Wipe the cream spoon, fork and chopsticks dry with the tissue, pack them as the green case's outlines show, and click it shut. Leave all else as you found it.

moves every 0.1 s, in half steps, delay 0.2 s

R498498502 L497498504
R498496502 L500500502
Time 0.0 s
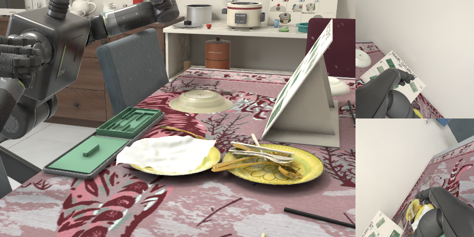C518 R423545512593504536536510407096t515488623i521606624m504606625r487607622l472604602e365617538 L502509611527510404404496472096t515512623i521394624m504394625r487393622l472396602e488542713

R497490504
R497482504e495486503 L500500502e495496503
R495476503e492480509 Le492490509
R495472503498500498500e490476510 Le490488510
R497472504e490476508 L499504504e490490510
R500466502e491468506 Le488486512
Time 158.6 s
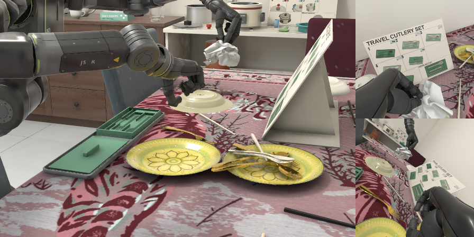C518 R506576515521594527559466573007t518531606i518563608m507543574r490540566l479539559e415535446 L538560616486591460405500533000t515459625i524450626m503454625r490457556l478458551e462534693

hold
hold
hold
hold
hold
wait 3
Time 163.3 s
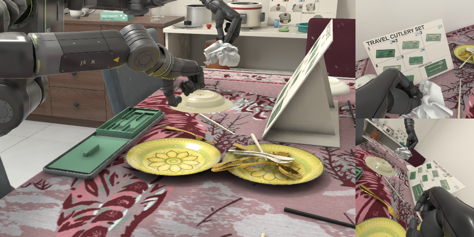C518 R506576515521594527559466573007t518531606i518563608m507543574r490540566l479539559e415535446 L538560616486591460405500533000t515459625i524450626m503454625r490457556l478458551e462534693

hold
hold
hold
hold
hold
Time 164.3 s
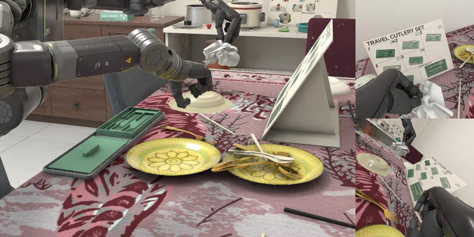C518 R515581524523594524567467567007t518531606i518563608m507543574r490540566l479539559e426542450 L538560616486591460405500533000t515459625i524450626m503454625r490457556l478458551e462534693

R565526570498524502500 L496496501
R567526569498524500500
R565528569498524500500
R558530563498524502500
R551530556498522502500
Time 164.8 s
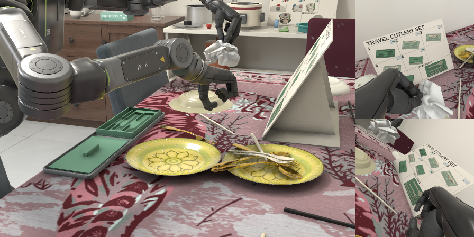C518 R532589541525595517579470552007t518531606i518563608m507543574r490540566l479539559e445556465 L538560616486591460405500533000t515459625i524450626m503454625r490457556l478458551e462534693

R541534546498516500500
R530542538
R521548528
R514550523
R509548518
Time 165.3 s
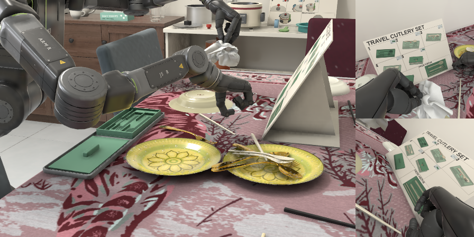C518 R543599552526596513585471544007t518531606i518563608m507543574r490540566l479539559e454565479 L538560616486590460405500533000t515459625i524450626m503454625r490457556l478458551e462534693

R506538513
R504526509
R501520504
R500514502
R498508502
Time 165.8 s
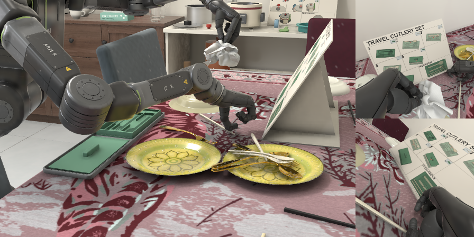C518 R545609556526596513585471544007t518531606i518563608m507543574r490540566l479539559e454569484 L538560616486590460405500533000t515459625i524450626m503454625r490457556l478458551e462534693

R498504500
hold
Rt500499501
hold
hold
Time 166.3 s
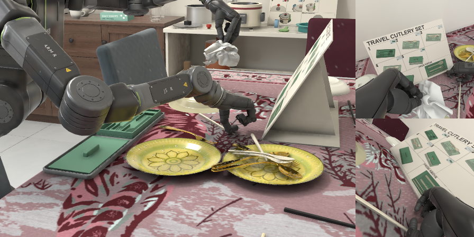C518 R545609556526596513585471544007t517532606i518563608m507543574r490540566l479539559e454570485 L538560616486590460405500533000t515459625i524450626m503454625r490457556l478458551e462534693

Rt500499501
R498504498
hold
hold
Rt500499501
Rt500499502
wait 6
Rt501499500
hold
hold
hold
Rt500498500
hold
hold
hold
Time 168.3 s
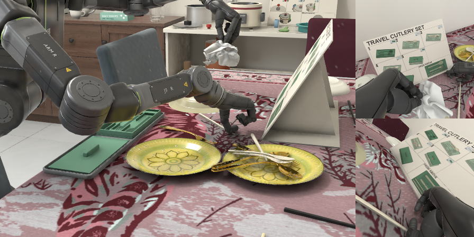C518 R545609556526596513585471544007t518531606i518563608m507543574r490540566l479539559e455569485 L538560616486590460405500533000t515459625i524450626m503454625r490457556l478458551e462534693

hold
Rt500499502
R496504497
R494504497
R493504495
R491504494
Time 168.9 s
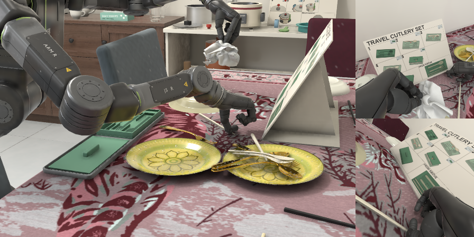C518 R545609556526596513585471544007t517531606i518563608m507543574r490540566l479539559e454570484 L538560616486590460405500533000t515459625i524450626m503454625r490457556l478458551e462534693

R489504494
R489502494
R489502494
R491502494t501497501
R491502494
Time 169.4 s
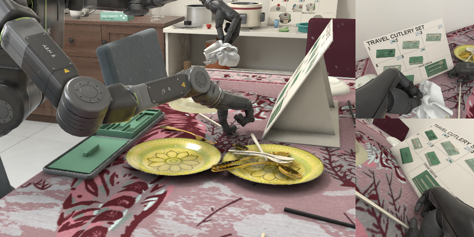C518 R543609555526596513585471544006t517532606i518563608m507543574r490540566l479539559e453570483 L538560616486590460405500533000t515459625i524450626m503454625r490457556l478458551e462534693

Rt500496501
hold
hold
hold
hold
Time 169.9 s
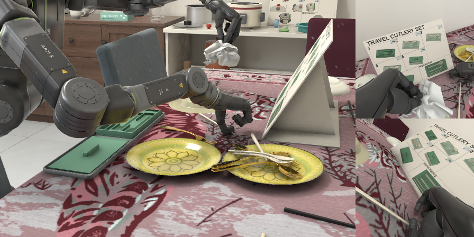C518 R542610555526596513585471544007t518531606i518563608m507543574r490540566l479539559e452570482 L538560616486590460405500533000t515459625i524450626m503454625r490457556l478458551e462534693

hold
hold
hold
hold
Rt499498501
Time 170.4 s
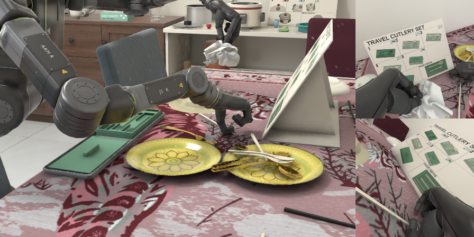C518 R542610555526596513585471544008t518531606i518563608m507543574r490540566l479539559e452570482 L538560616486590460405500533000t515459625i524450626m503454625r490457556l478458551e462534693

hold
hold
Rt500499500
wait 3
Rt499499500
R498494498
R498482498
R495470503t500500501
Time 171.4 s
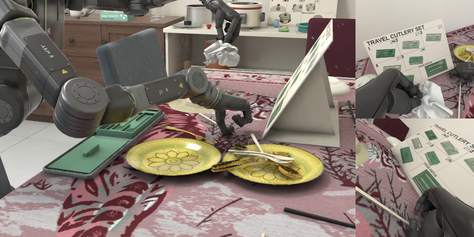C518 R542610555526596513585471544007t517531605i518563608m507543574r490540566l479539559e452570482 L538560616486590460405500533000t515459625i524450626m503454625r490457556l478458551e462534693

R489468514500500502500
R478472531497500506500
R464478553494500511500e522494524
R453484569491500517500
R447488578491500519500
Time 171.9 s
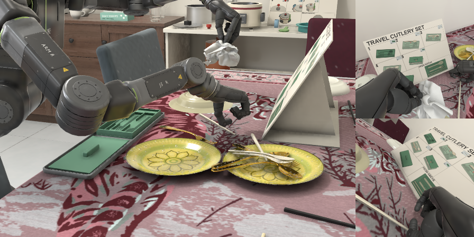C518 R539604559523596512586474544007t517531606i518563608m507543574r490540566l479539559e455568484 L538560616486590460405500533000t515459625i524450626m503454625r490457556l478458551e462534693

R444490584491500519500
R442488585491500519500
R448492576491500519500
R454500565491498517500
R467512547494498511500
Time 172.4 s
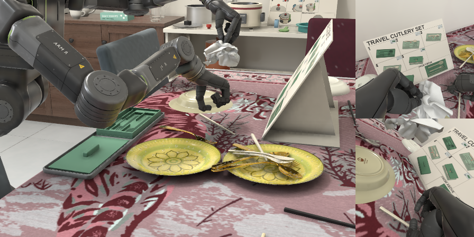C518 R525601580507600504589492545007t517531606i518563608m507543574r490540566l479539559e463569499 L538560616486590460405500533000t515459625i524450626m503454625r490457556l478458551e462534693

R482524521497500506500e503504519
R493526505
R498514500
hold
hold
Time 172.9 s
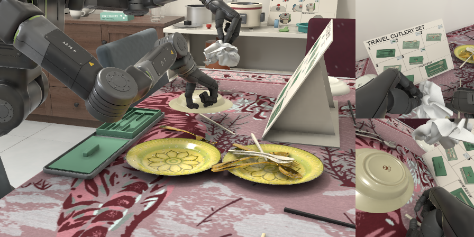C518 R519606588500600500589500546007t517531606i518563608m507543574r490540566l479539559e464570505 L538560616486590460405500533000t515459625i524450626m503454625r490457556l478458551e462534693

hold
hold
hold
hold
hold
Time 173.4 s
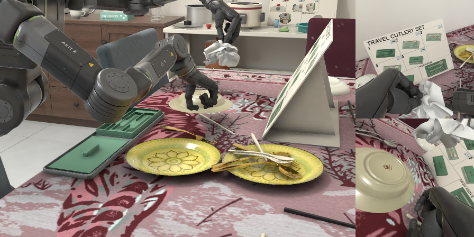C518 R519606588500600500589500546007t517531606i518563608m507543574r490540566l479539559e464570505 L538560616486590460405500533000t515459625i524450626m503454625r490457556l478458551e462534693

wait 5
Re505492495
Re514474488
Re521460483
Re523458484
hold
hold
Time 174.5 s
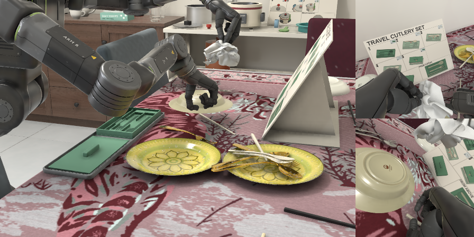C518 R519606588500600500589500546007t517531606i518563608m507543574r490540566l479539559e468564503 L538560616486590460405500533000t515459625i524450626m503454625r490457556l478458551e462534693

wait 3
R498498498
hold
R498506498
R498516498e498502500
R498520498e498502500
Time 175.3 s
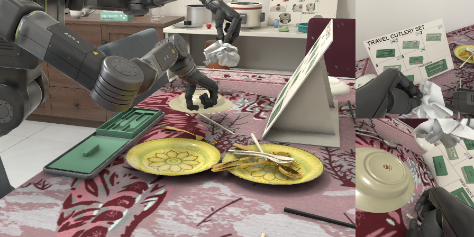C518 R519606588500600500589500546007t517531606i518563608m507543574r490540566l479539559e468563502 L538560616486590460405500533000t515459625i524450626m503454625r490457556l478458551e462534693

R498516498
R498512500
R498510500
hold
hold
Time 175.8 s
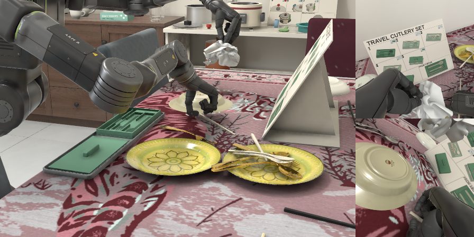C518 R519611588500600500589500546007t517531606i518563608m507543574r490540566l479539559e468564502 L538560616486590460405500533000t515459625i524450626m503454625r490457556l478458551e462534693

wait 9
Rt500505500i500495500
hold
Ri500495500
Ri500495500
Ri500495500
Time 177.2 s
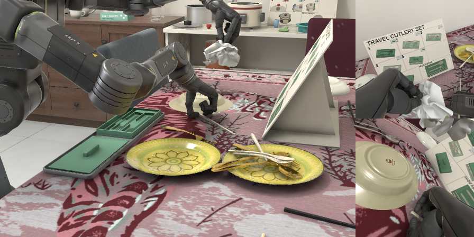C518 R519612588500600500589500546001t517535606i518559608m507543574r490540566l479539559e468564502 L538560616486590460405500533000t515459625i524450626m503454625r490457556l478458551e462534693

Rt500501500i500495500
Rt501502500i501495500
Rt500500499i500499499
Rt501502498i501497497m500500497r500501498l500500498
Rt501503498i501497497r500500497l501500497
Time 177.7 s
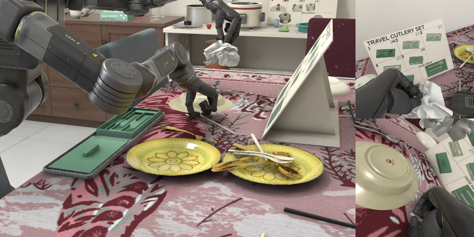C518 R519611588500600500589500546000t517536607i519554609m507543574r490540566l479539559e468564502 L538560616486590460405500533000t515459625i524450626m503454625r490457556l478458551e462534693

Rt501505498i501496498m500500497
Rm500500497r500500497l501501497
Rm500500497r500500497
Ri500495498m500500497l500500498
Rm500500497r500500497l500500498
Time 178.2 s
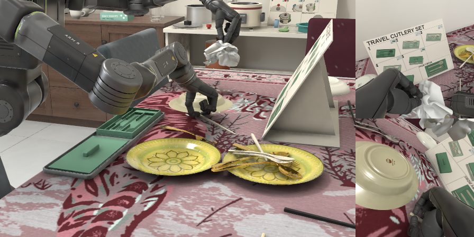C518 R519612588500600500589500546000t518536606i519554608m507544570r490540562l479540555e468564502 L538560616486590460405500533000t515459625i524450626m503454625r490457556l478458551e462534693

Rt500504498m500500497l500500498
hold
Rm500500497r500501498l500501498
hold
hold
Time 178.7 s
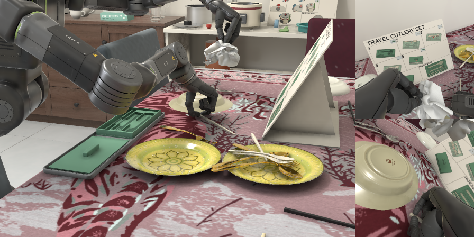C518 R519612588500600500589500546000t518536606i519553608m507544565r490540558l479540552e468564502 L538560616486590460405500533000t515459625i524450626m503454625r490457556l478458551e462534693

Rm500501499r500501499l500501499
hold
hold
Rr499501499
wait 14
R498492498
R498482500504500501500
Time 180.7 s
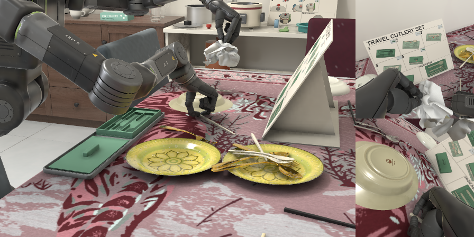C518 R519612588500600500589500546000t518536606i519553608m507545563r490542556l478542551e468564502 L538560616486590460405500533000t515459625i524450626m503454625r490457556l478458551e462534693

R498464500515500507500
R500452498528500513500
R501442496534500516500
R498436498535500519500
R498436500535500519500
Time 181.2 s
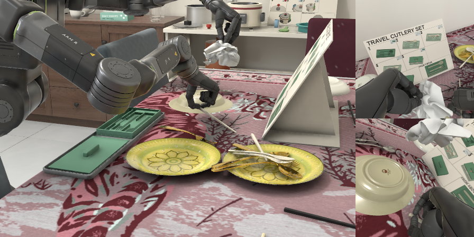C518 R519602588492598516589500546000t517536606i519553608m507545563r490542556l478542551e467563498 L538560616486590460405500533000t515459625i524450626m503454625r490457556l478458551e462534693

R498440500535500519500
R498444500535500519500
R500446498536500517500
R500450498536500517500e491500484
R498452500535500519500
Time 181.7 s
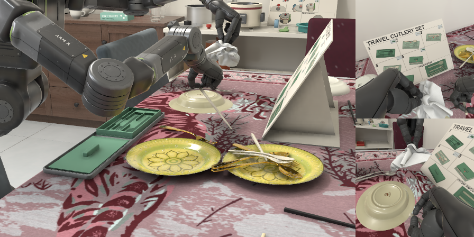C518 R518587590477586546589500546000t517536606i519553608m507545563r490542556l478542551e464563492 L538560616486590460405500533000t515459625i524450626m503454625r490457556l478458551e462534693

R498452500535500519500
R498456500535500519500
R498460500535500519500
R498464500536500517500
R498466502536500517500
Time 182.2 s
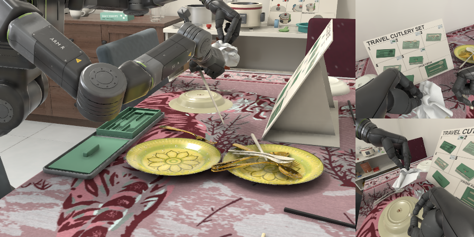C518 R518575591465562570589500545000t517536606i519553608m507545563r490542556l478542551e461565490 L538560616486590460405500533000t515459625i524450626m503454625r490457556l478458551e462534693

R498470502533500518500
R498474502535500519500
R498478502535500519500
R498484502536500517500
R498486502536500517500
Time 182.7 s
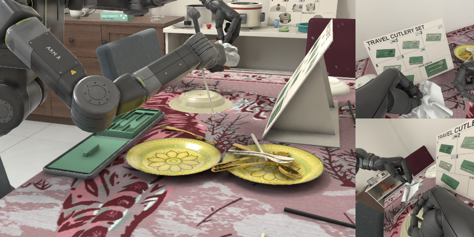C518 R517566592457531585589500545000t517536606i519553608m507545563r490542556l478542551e457573493 L538560616486590460405500533000t515459625i524450626m503454625r490457556l478458551e462534693

R498492500535500519500
R496494501532500516500
R496498501521500510500
R498498500
hold
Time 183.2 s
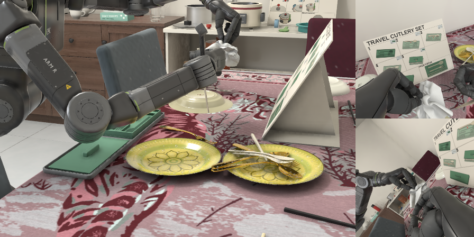C518 R517563593455501589589500545000t517536606i519553608m507545563r490542556l478542551e451582500 L538560616486590460405500533000t515459625i524450626m503454625r490457556l478458551e462534693

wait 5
Ri501495496
hold
hold
hold
hold
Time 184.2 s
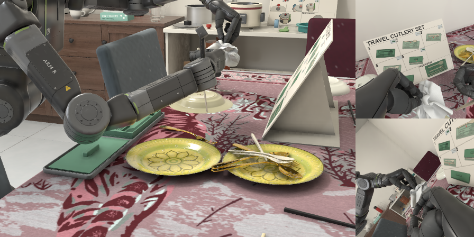C518 R517563593455500589589500545000t517536606i519553608m507545563r490542556l478542551e451582500 L538560616486590460405500533000t515459625i524450626m503454625r490457556l478458551e462534693

hold
hold
hold
hold
hold
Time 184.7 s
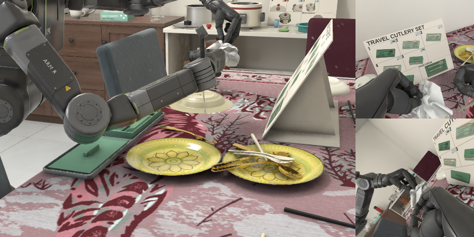C518 R517563593455500589589500545000t518536606i519553607m507545563r490542556l478542551e451582500 L538560616486590460405500533000t515459625i524450626m503454625r490457556l478458551e462534693

hold
hold
hold
hold
hold
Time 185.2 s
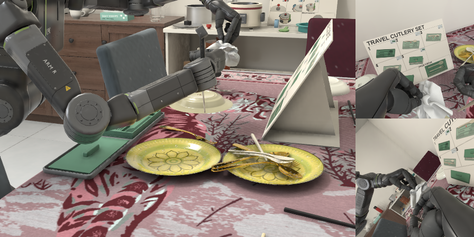C518 R517563593455500589589500545000t518536606i519553607m507545563r490542556l478542551e451582500 L538560616486590460405500533000t515459625i524450626m503454625r490457556l478458551e462534693

hold
Ri501496498
hold
hold
hold
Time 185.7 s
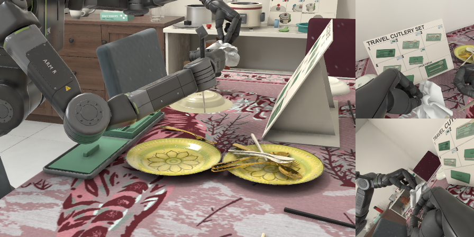C518 R517563593455500589589500545000t518536606i519553607m507545563r490542556l478542551e451582500 L538560616486590460405500533000t515459625i524450626m503454625r490457556l478458551e462534693

hold
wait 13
Rt500505497i500497499
hold
hold
hold
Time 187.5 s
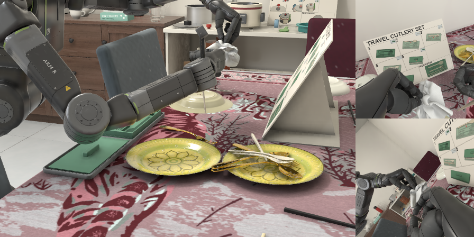C518 R517563593455500589589500545000t517536606i519553608m507545563r490542556l478542551e451582500 L538560616486590460405500533000t515459625i524450626m503454625r490457556l478458551e462534693

hold
hold
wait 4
R491494482486502500500
R482492464469504501500
R478490453464506498500
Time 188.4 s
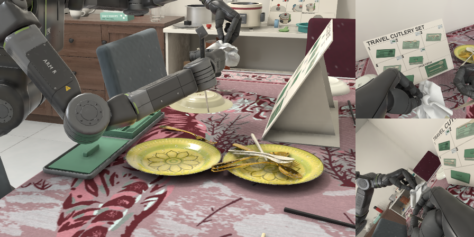C518 R517563593455501589589500545000t517536606i519553608m507545563r490542556l478542551e451581498 L538560616486590460405500533000t515459625i524450626m503454625r490457556l478458551e462534693

R476494453464506496500
R474496451463506489500e495446426
R471502446464506485500
R471510444466506484500
R469516444464504485500
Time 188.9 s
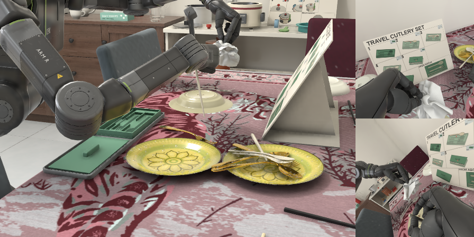C518 R511563580461532586592509538000t517536606i519553608m507545563r490542556l478542551e450568478 L538560616486590460405500533000t515459625i524450626m503454625r490457556l478458551e462534693

R469524446464504485500
R469532448464504485500
R469538448466504486500
R471538448466506486500
R470540450466506488500
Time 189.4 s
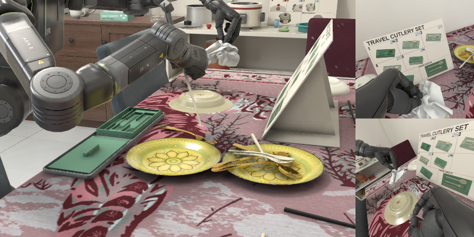C518 R504571565472563573595508530000t517536606i519553608m507545563r490542556l478542551e442559465 L538560616486590460405500533000t515459625i524450626m503454625r490457556l478458551e462534693

R468544450464504487500
R470544452464504487500
R470548452465504490500
R470548452465506490500t501504499i501496497
R470548454465506490500
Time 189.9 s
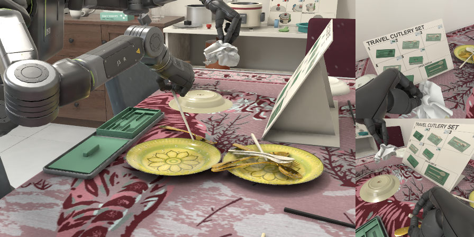C518 R497584551484585550597505524000t517536606i519553608m507545563r490542556l478542551e434555458 L538560616486590460405500533000t515459625i524450626m503454625r490457556l478458551e462534693

R470550454465504490500
R473546457467504490500
R483530473479504494500
R492510490
hold
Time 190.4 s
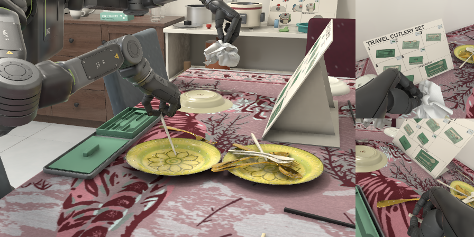C518 R491597538493597524598502518000t518536607i519553607m507545563r490542556l478542551e428554455 L538560616486590460405500533000t515459625i524450626m503454625r490457556l478458551e462534693

hold
hold
hold
R498498502t501505497
hold
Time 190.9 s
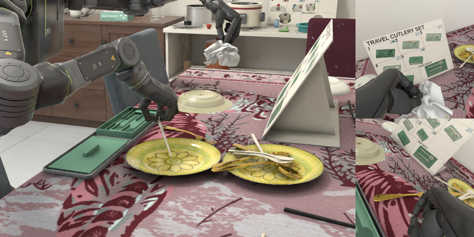C518 R490598538494597522598502517000t518536607i519553607m507545563r490542556l478542551e428554455 L538560616486590460405500533000t515459625i524450626m503454625r490457556l478458551e462534693

hold
R500498502
hold
hold
hold
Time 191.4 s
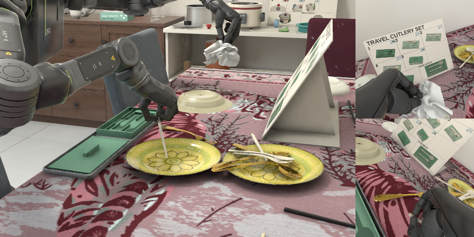C518 R490598538494597522598502518000t518536607i519553607m507545563r490542556l478542551e428554455 L538560616486590460405500533000t515459625i524450626m503454625r490457556l478458551e462534693

hold
Ri500497499
hold
hold
hold
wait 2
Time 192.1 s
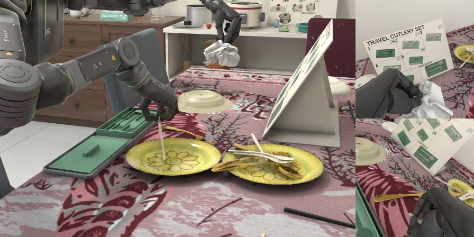C518 R490598538494597522598502518000t518536607i519553608m507545563r490542556l478542551e428554455 L538560616486590460405500533000t515459625i524450626m503454625r490457556l478458551e462534693

hold
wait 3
Rt500506496
hold
hold
hold
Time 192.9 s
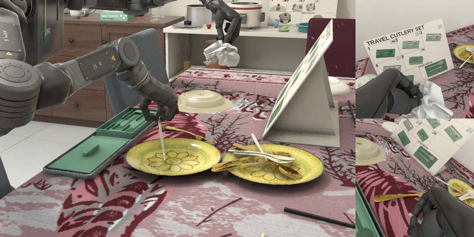C518 R490598538494597522598502518000t518536606i519553608m507545563r490542556l478542551e428554455 L538560616486590460405500533000t515459625i524450626m503454625r490457556l478458551e462534693

hold
hold
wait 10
Rt501504498
hold
hold
